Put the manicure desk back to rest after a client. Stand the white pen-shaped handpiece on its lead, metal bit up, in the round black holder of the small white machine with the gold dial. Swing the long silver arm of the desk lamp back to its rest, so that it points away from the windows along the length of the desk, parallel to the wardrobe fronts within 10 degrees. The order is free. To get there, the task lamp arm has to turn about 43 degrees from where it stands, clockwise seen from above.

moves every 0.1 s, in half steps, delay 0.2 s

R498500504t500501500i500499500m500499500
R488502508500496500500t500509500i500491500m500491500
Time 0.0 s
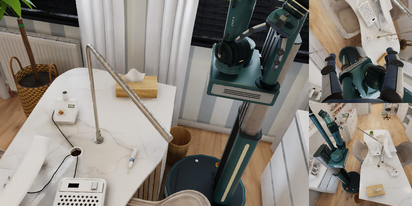C542 R581598415454588490424467556106t500437622i510562623m490562623e578568467

R472504513500492500500t500512500i500488500m500488500
R445508522502484500500t500511499i500489499m500489499e459502537
R419514532502476500500t500508499i500490499m500490499e440502556
R401518539502470500500t500506500i500489500m500489500e438502574
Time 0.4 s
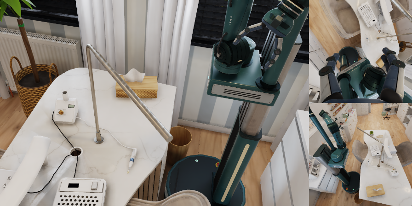C542 R577599416455588489422467553091t500446623i510552624m490552624e576568469

R395518543504468502500t500506500i500489500m500489500e450502583
R397518541504466502500t500506500i500495500m500495500e464500585
R397518539502468502500t500507500i500496500m500496500e480500583
R397518539502468502500t500499500i500497500m500497500e496500578
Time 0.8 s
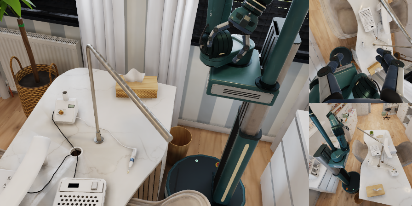C542 R556603423457589482413465533071t500455622i510540623m490540623e564569484

R397518541502468504500t500510500i500487499m500487499e506496566
R397518539502468506500t500503500i500499500m500499500
R397518539502466506500t500505500i500499500m500499500
R397520539502466506500t500499499i500505500m500505500
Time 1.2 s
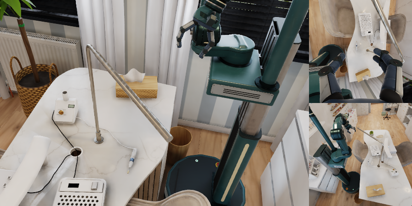C542 R534607431461588473408463511056t500461623i510532623m490532623e562568501

R397520539500468506500e496498512
R395518541500468508500t500499500i500503500m500503500
R395518545500468510500
R395518541500468510500
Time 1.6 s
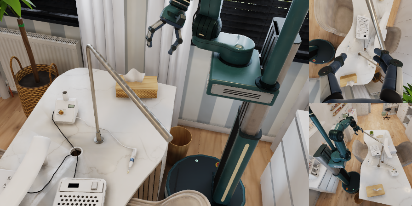C542 R511612438466587465409460488059t500462622i510536623m490536623e563568506

R397520537500468510500
R401520537500470510500
R407518537500472510500
R423514532500476510500
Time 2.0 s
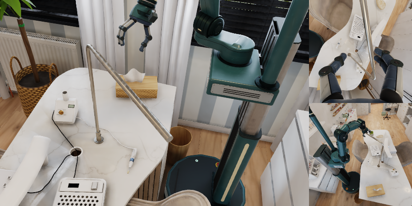C542 R489616446470585458417455467061t500462622i510537623m490537623e555570504

R447508523500482508500
R474504513500490504500
R492500506500496502500
R502498502
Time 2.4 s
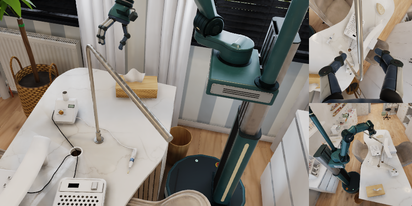C542 R474619451473584453426451455061t500462622i510537623m490537623e543574502

hold
hold
hold
hold
R506498502
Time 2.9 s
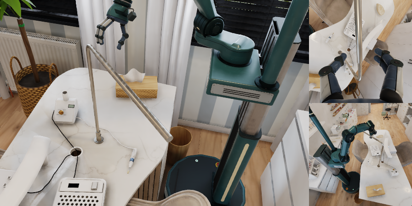C542 R473619451473584453426450454061t500462622i510537623m490537623e541575502

hold
hold
hold
R500514494t500505500i500495500m500495500
R496534484t500512500i500488500m500488500
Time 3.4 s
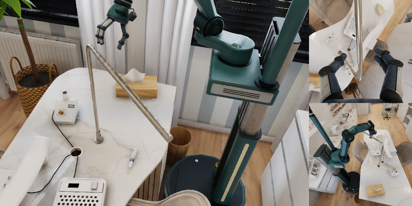C542 R473619451473584453426450454061t500462622i510537623m490537623e542575502

R491552472t500512500i500488500m500488500
R489562468t500512500i500488500m500488500
R489554472t500512500i500488500m500488500
R493538482
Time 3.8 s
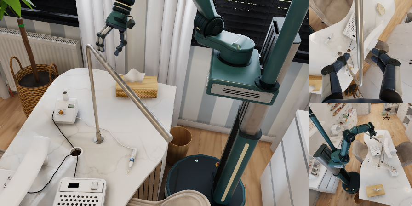C542 R472626448473584453426450454043t500471622i510528623m490528623e539576500

R498518492t500505498i500497499m500497499
Rt500503500i500497500m500497500
Rt500503500i500498500m500498500
Rt500507498i500494499m500494499
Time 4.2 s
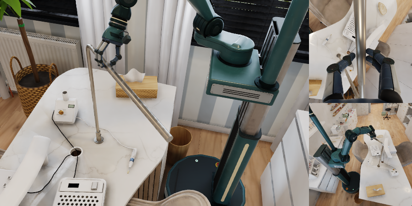C542 R470635443473584453426450454021t500482622i510518623m490518623e536579497

Rt500512496i500490497m500491497
R502498500t500511495i500490496m500491497
R498496500500504502500t500512495i500489496m500491497
R494496498500508502500
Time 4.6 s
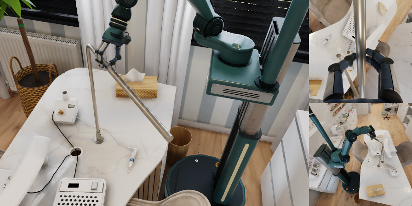C542 R470635443473584453426450454014t500486621i510516623m490514622e536579497

R486496494500512500500i500490497
R480496489498516500500
R474496487498520502500
R470496487500526502500
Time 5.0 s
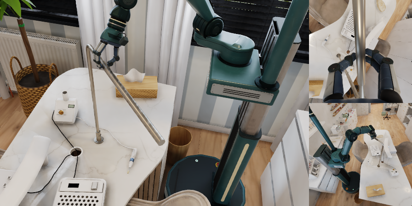C542 R467635441470584455423450459014t500486621i510515623m490513622e535579496

R464496487500530500500
R458496487500532500500t500511496i500491497m500494498
R454496489500534502500
R454496493500536502500e473524465
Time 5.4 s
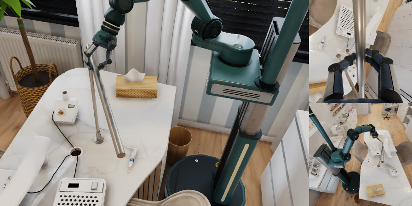C542 R459635438462584461417450475014t500486621i510515623m490513622e532581490

R456496497500536502500i500492497
R458496499500534500500
R460496501500530500500t500511496i500492498
R466496503500526502500m500495498
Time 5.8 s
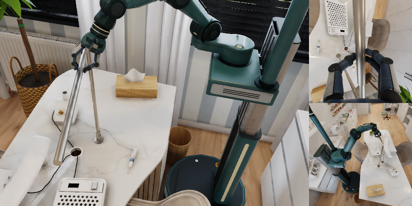C542 R449635437453584473413450497014t500485622i510515623m490513622e526585483

R472496505500522502500
R480496503500518502500t500509496i500493497
R486498504500512502500i500493498m500495499
R492498504500508502500t500509497i500494498m500496499
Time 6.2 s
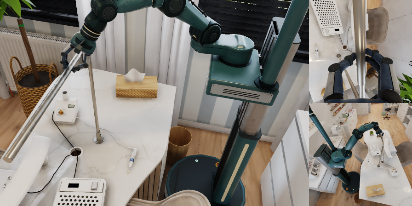C542 R441635437449584482414450513014t500486622i510515623m490513622e521589476

hold
R502496502500502500500i500493498
hold
Rt500508497i500494498
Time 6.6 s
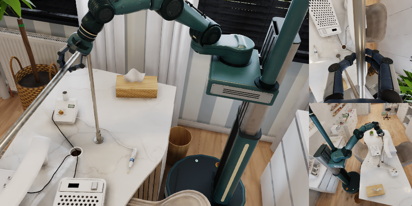C542 R438635437447584485415450518014t500485622i510515623m490514623e520591474

Rt500506498i500496499m500497499
Rt500502500i500498500m500499500
R506496502t500499500i500501500m500501500
Rt500498500i500502500m500502500
Rt500497500i500503500m500503500
Rt500496500i500504500m500504500
R506496502t500488500i500511500m500512500
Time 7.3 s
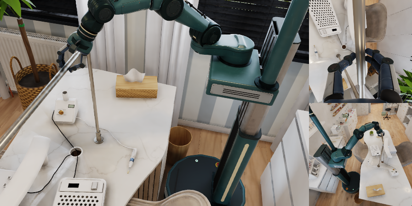C542 R438634437447584485415450518019t500483622i510517623m490515623e519591474

R514484506t500481500i500519500m500519500
R526472509m500517500
R550464511502500496500
R572466512504502490500
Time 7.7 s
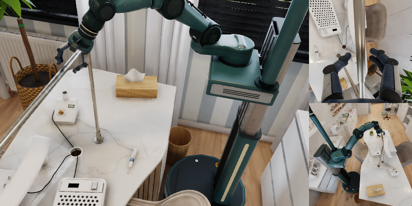C542 R440632438447584485415450518047t500469623i510530624m490529623e520590474

R586500508508502484500
R590540503511504478500t500499500
R586562500513504474500m500501500
R582570500513504472500
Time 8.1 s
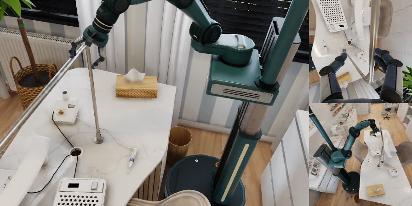C542 R455630439454588489412456517059t500463622i510537624m490536623e528583478

R580574504515506472500
R578574506515506472500
R574578508515506470500
R570582508515506468500
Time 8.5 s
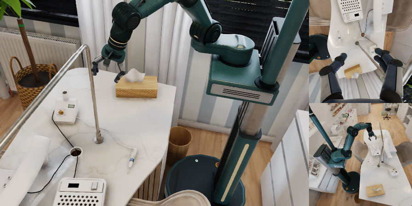C542 R472646440471596500406472517060t500462623i510537624m490537623e533581477

R560582510515506468500
R550576509515504470500
R538558509513504476500
R526538507506502486500
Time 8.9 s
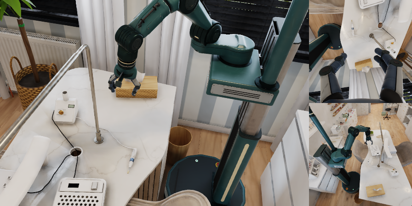C542 R486663442493599512402491519060t500462623i510537624m490537623e531584472

R514518506502502494500
hold
R504498502500500500500
hold
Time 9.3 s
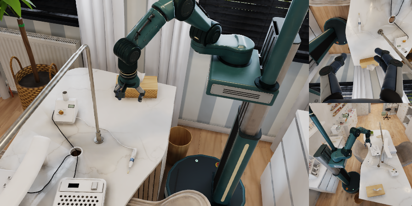C542 R490671443503599517402499521060t500462623i510537624m490537623e528588468

hold
hold
hold
R502504502e498514500
R502512502e498522500
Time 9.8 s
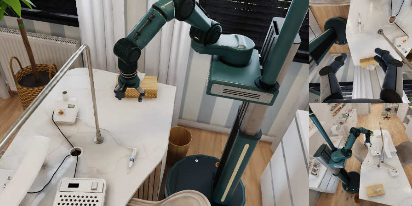C542 R490671443503598517402499520060t500462623i510537624m490537623e527588468

R504520502e498528498
R504528502e498532498
R504536502e498538498
R502542502e496542496
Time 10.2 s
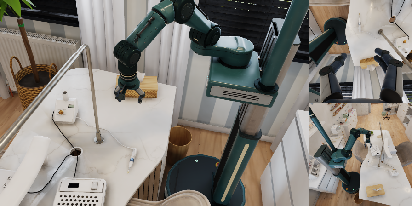C542 R490673443503599517402499520060t500462623i510537624m490537623e527592468

R504548502e496544494
R504544502e496544494
R502538502e498542498
R502536502e498542498
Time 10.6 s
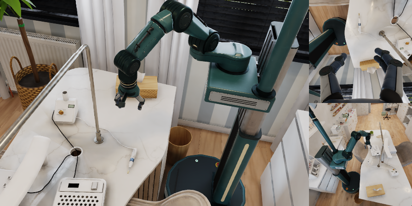C542 R490683443503598517402499520060t500462623i510537624m490537623e527600468

R504538502e498542496
R504538502e498542496
R502536502e498542498
R502536502e498542498
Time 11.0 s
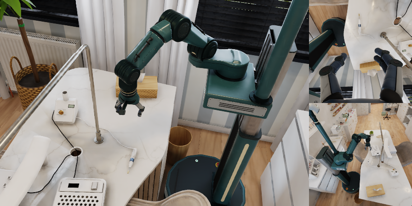C542 R490691443503598517402499520060t500462623i510537624m490537623e527609468

R504538502e498542496
R504538502e498542496
R502538502e498542498
R502538502e498542498
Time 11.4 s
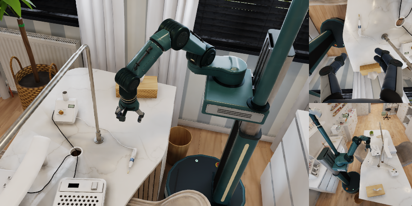C542 R490700443503599517402499520060t500462623i510537624m490537623e527617468

R504538502e498542496
R504536502e498542496
R502536502e498542498
R502538502e498542498
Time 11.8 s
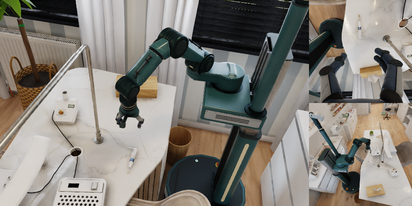C542 R490708443503599517402499520060t500462623i510537624m490537623e527626468

R504538502e498542496
R504538502e498544496
R502540502e498546496
R502544502e498548496
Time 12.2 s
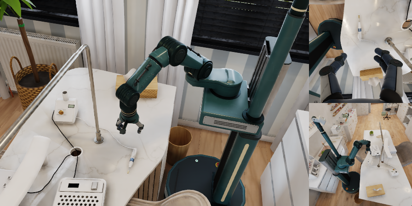C542 R490717443503599517402499520060t500462623i510537624m490537623e527634468

R502544502e498550498
R502544500e498548498
R504540502e498544498
R504538502e498542496
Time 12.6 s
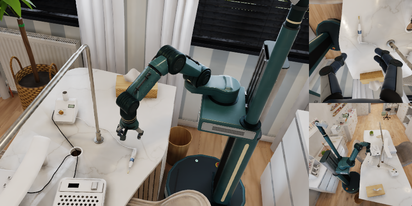C542 R490726443503598517402499520060t500462623i510537624m490537623e527644468

R502540502e498544496
R502542500e498546496
R502542502e498546498
R502542502e498546498
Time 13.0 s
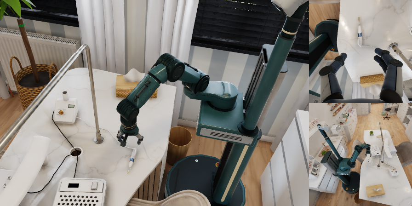C542 R490735443503599517402499520060t500462623i510537624m490537623e527653468

R502540502e498546498
R504540502e498544498
R504538502e498542498
R502536502e498540496
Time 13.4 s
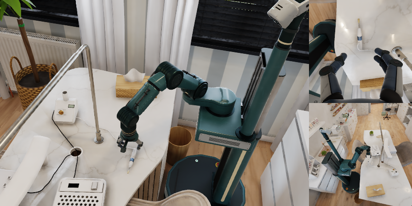C542 R490745443503598517402499520060t500462623i510537624m490537623e527662468

R502532500e500540498
R502526500e502538500
R502518502e500528498
R502510502e498518498
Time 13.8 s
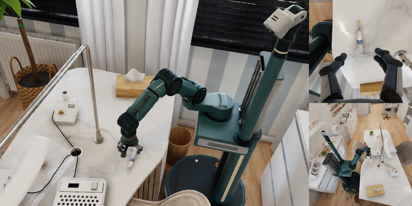C542 R490753443503599517402499520060t500462623i510537624m490537623e527670468

Re498506498
hold
hold
hold
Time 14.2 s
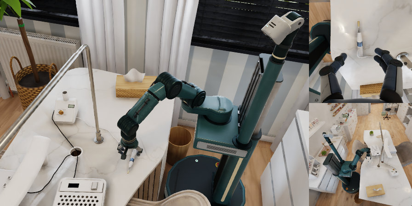C542 R490755443503599517402499520060t500462623i510537624m490537623e527674468

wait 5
R504514504t500504500i500496500m500495500
R506532508
R508552514500500498500t500504500i500496500m500495500
R508566516t500504500i500495500m500495500
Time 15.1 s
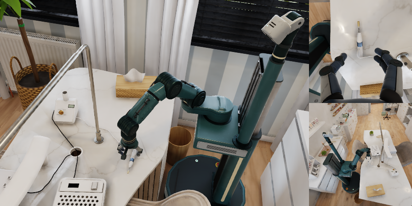C542 R490756443503599517402499520059t500463623i510537624m490536623e527674468

R508566514t500505500i500495500m500495500
R508554512t500505500i500495500m500495500
R506540510t500505500i500495500m500495500
R504528508t500505500i500495500m500495500
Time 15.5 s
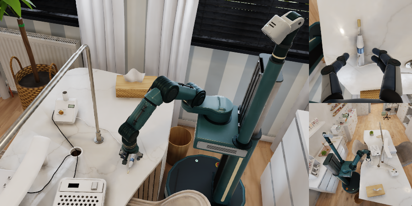C542 R491769446504598517402500520048t500468623i510531624m490530623e524679467

R502514504t500506500i500494500m500495500
Rt500506500i500494500m500495500
Rt500506500i500494500m500495500
Rt500506500m500495500
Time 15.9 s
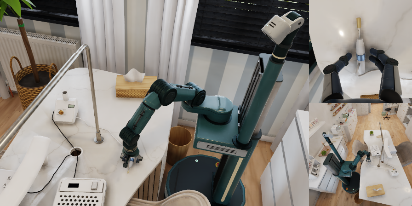C542 R492776447504598517402500520036t500474623i510526623m490524623e523682466

R504502500t500506500i500494500m500495500
Rt500506500i500494500m500495500
Rt500506500m500495500
Rt500506500i500493500m500495500
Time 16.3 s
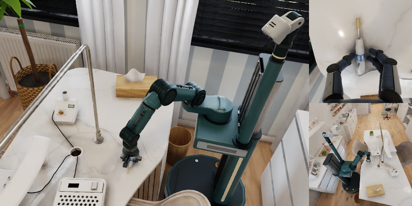C542 R491776447503599517402500520025t500482623i510524624m490519623e523682467

Rt500501499i500493499m500499500
Rt500500499i500493499
Ri500493499
hold
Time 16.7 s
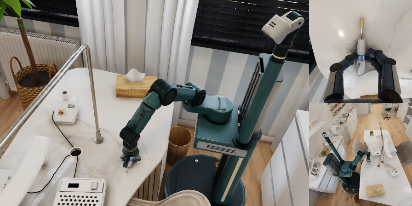C542 R491776447503599517402500520019t500486623i510522624m490516624e523682466

Ri500494500
hold
Ri500495500
Ri500494500
hold
Ri500493499
Ri500493499
R504504502500502498500t500505498i500494498m500495498
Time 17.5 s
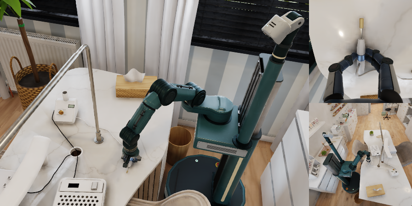C542 R491776447503599517402500520017t500485622i510517624m490516624e523682466

Rt500517493i500486495m500486495
R506504502502500498500t500527485i500478490m500479490
R506504502502500498500t500528483i500476489m500477489
hold
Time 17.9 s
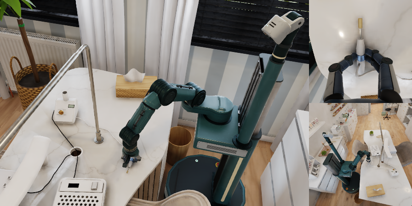C542 R491776447503599516402500521014t500486622i510515623m490515623e523682467

Ri500476489m500476489
hold
hold
R504484502
R504462504
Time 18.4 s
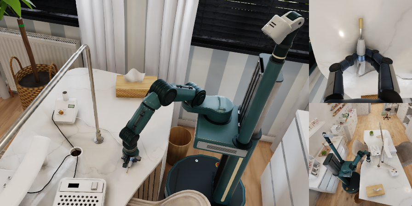C542 R491776447504598517402500521012t500488621i510515623m490515623e523682466

R498434512498502502500t500524486i500478490m500478490
R493414524494506508500t500519490i500482493m500483493
R485414548490514516500t500521489i500480492m500481492
R476426567487518522500t500524486i500478490m500478490
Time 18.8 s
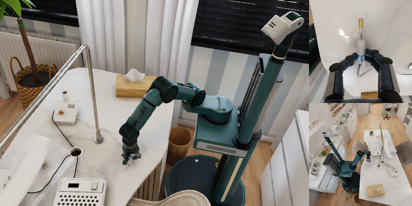C542 R491769448503599517402500522012t500488621i510515623m490514623e525678469

R472438577485520524500t500527483i500476488m500476488
R472444577483522526500t500526484
R472448577483522526500
R472448579483522526500
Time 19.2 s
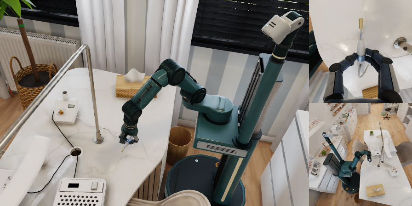C542 R486753460491599507407489534012t500488621i510515623m490514623e532666484

R470450579483522526500
R470450577483522526500
R468452575483522526500
R466454573483522526500
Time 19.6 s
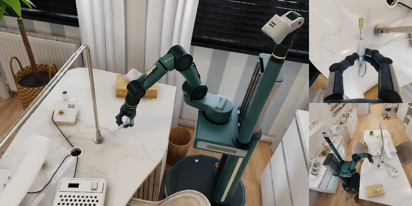C542 R479742476472596498417477551012t500488621i510515623m490514623e540660500

R460458571483522528500
R456462569483522528500
R454466565483522526500
R450468561483522526500
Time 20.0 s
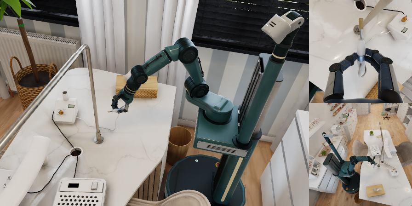C542 R470732491454588492432471567012t500488621i510515623m490514623e547657510

R446472559483522528500
R442476554483522528500
R438478552483522528500
R435482550483522528500
